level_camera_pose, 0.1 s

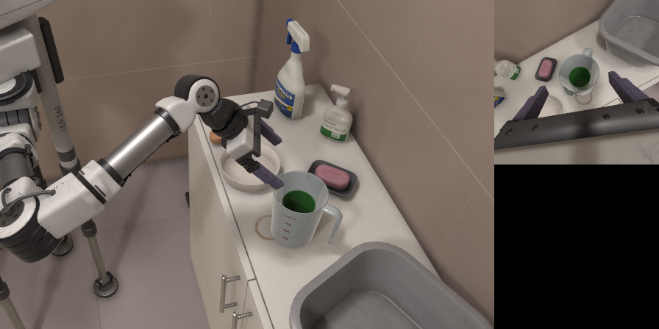R 111 752 708, 71 71 -2, -2 -1 -100, 110. Camera 988, 5 73 68, 100 -7 0
R528688427571571498498499400110

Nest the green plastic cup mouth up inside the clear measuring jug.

done
